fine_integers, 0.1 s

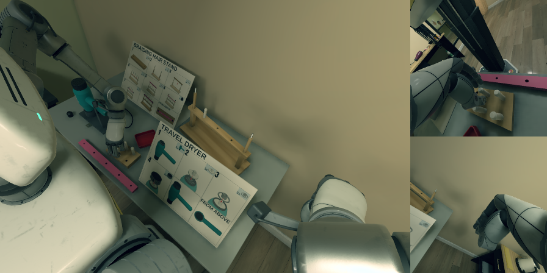R 367 -360 481, 23 -10 -97, 97 2 23, 0, tips 23 48 87, 19 51 134, 6 47 80, -10 43 71. L 297 299 75, 0 0 -100, 71 71 0, 30, tips 15 -28 134, 26 -74 136, 7 -74 135, -11 -43 71. Base. Camera 102 -264 861, 52 34 -78, 66 -75 11
36707,-35974,48073,20478,20611,1377,0,2254,4790,8669,1897,5133,13443,637,4709,8035,-1050,4345,7108,29736,29907,7499,-11961,-28988,-14,2993,1481,-2776,13413,2555,-7389,13558,651,-7389,13536,-1073,-4297,7111,0,0,0

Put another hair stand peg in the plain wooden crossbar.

36676,-35981,48074,20478,20609,1376,0,2292,4811,8701,1891,5118,13471,628,4702,8029,-1061,4322,7157,29663,29918,6405,-11969,-29006,-30,3045,1429,-2778,13410,2557,-7383,13559,649,-7395,13533,-1073,-4296,7120,-1,-1,-1
